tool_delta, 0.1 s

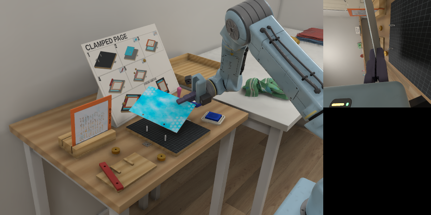R 85 475 955, -87 29 -40, 12 91 40, 0. Camera 1383, 2 46 89, 100 -5 0

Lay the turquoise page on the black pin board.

R486512494503507513499
